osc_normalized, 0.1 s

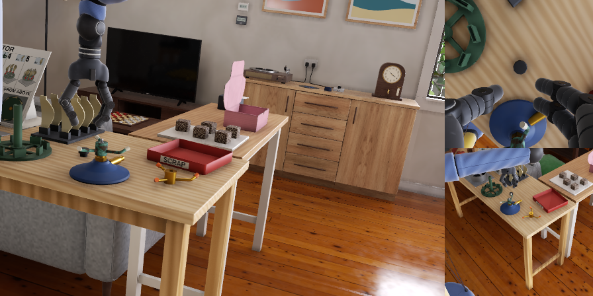R 567 -689 120, 1 0 -100, -21 -98 0, 44, tips 0 -34 176, 15 32 178, -15 32 178. Base. Camera -625 -103 431, 70 -67 -26, -66 -74 12

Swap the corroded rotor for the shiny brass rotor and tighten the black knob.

[-0.102, 0.018, 0.040, -0.003, 0.009, -0.170, 0.43, 0.000, 0.000, 0.000, 0.000, 0.000, 0.000, 0.000, 0.000, 0.000, 0.000, 0.000, 0.000]
